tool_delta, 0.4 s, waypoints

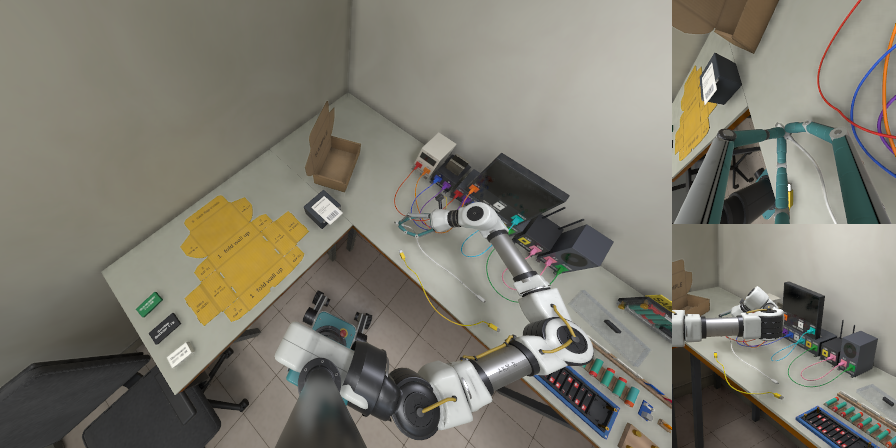R 266 864 348, -63 75 22, 71 66 -25, 5, tips 0 -5 197, 11 2 198, -10 1 198. Base. Camera 929, -1 93 37, 100 1 0

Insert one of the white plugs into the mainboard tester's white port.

R499511415479518541495t500502499i487498495m513497496 B500500500
